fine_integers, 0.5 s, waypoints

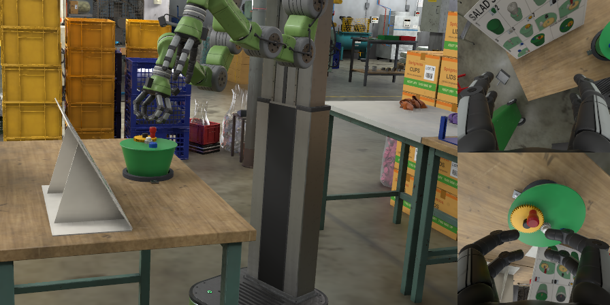R 490 -76 170, 33 3 -94, -9 100 0, 36, tips 18 -28 131, 18 24 131, -18 24 131, -18 -24 131. L 630 247 371, 34 3 -94, -72 -63 -28, 126, tips 18 74 147, 18 -74 147, -18 -74 147, -18 74 147. Base. Camera 1699 1610 572, -66 -71 -23, -74 67 5
48985,-7597,16995,-1195,27972,231,3627,1830,-2806,13059,1842,2421,13061,-1842,2445,13084,-1842,-2432,13061,63050,24709,37064,-26569,12488,-4449,12610,1842,7399,14658,1842,-7407,14654,-1842,-7407,14654,-1842,7407,14654,0,0,0

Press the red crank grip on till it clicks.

49025,-7552,13425,-1288,27898,254,3027,1831,-2405,12999,1842,2315,13091,-1842,2323,13095,-1842,-2326,13090,63058,24686,37064,-26566,12485,-4460,12610,1842,7401,14657,1842,-7410,14652,-1842,-7410,14652,-1842,7410,14653,19,3,2
